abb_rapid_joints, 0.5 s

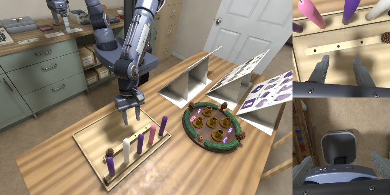R joints -39 16 -3 94 -15 83 40, 373 -58 336, 0 0 -100, 0 -100 0, 110. L joints 30 21 -7 99 -36 40 60, 403 528 132, 9 26 -96, 95 -31 0, 45. Torso joints 583. Base. Camera 667 812 643, -55 -46 -69, -70 71 9
T_ROB_R: MoveAbsJ [-39.1,16.2,-3.0,93.5,-15.4,82.7,39.8], vmax, fine, tool0;
T_ROB_R: g_MoveTo 110.0;
T_ROB_L: MoveAbsJ [29.6,21.3,-7.1,98.6,-36.2,39.6,59.7], vmax, fine, tool0;
T_ROB_L: g_MoveTo 44.6;
Set_torso [583.5];
Set_base [0.0,0.0,0.0];

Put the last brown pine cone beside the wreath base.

T_ROB_L: MoveAbsJ [37.9,35.2,8.1,75.5,-29.7,45.0,15.4], vmax, fine, tool0;
Set_base [-0.1,0.0,0.0];
